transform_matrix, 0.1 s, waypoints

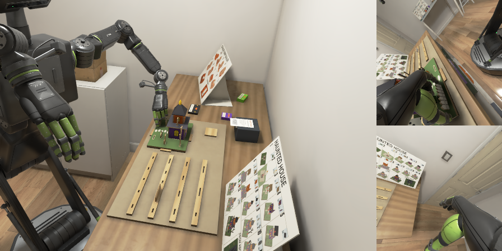R 534 -226 428, 0 0 -100, 100 0 0, 96, tips 15 -12 123, 21 106 124, 4 106 125, -13 107 122, -28 104 102. L 235 500 41, 17 8 -98, -44 90 0, 55, tips 15 1 124, 15 -95 125, 7 -43 74, -10 -41 65, -22 -40 59. Base. Camera 1039 -524 806, -45 73 -52, 83 56 7
right matrix: 0.000 1.000 -0.002 0.534 1.000 0.000 -0.001 -0.226 -0.001 -0.002 -1.000 0.428; gripper: 0.096; thumb: 0.015 -0.012 0.123; index: 0.021 0.106 0.124; middle: 0.004 0.106 0.125; ring: -0.013 0.107 0.122; little: -0.028 0.104 0.102
left matrix: -0.883 -0.438 0.168 0.235 -0.430 0.899 0.082 0.500 -0.187 0.001 -0.982 0.041; gripper: 0.055; thumb: 0.015 0.001 0.124; index: 0.015 -0.095 0.125; middle: 0.007 -0.043 0.074; ring: -0.010 -0.041 0.065; little: -0.022 -0.040 0.059
base: 0.000 0.000 0.000

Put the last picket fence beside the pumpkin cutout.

right matrix: 0.000 1.000 -0.001 0.534 1.000 0.000 0.000 -0.227 0.000 -0.001 -1.000 0.428
left matrix: -0.890 -0.429 0.157 0.235 -0.422 0.903 0.076 0.500 -0.175 0.001 -0.985 0.053; gripper: 0.057; thumb: 0.015 0.002 0.124; index: 0.015 -0.096 0.125; ring: -0.010 -0.040 0.065; little: -0.021 -0.040 0.060
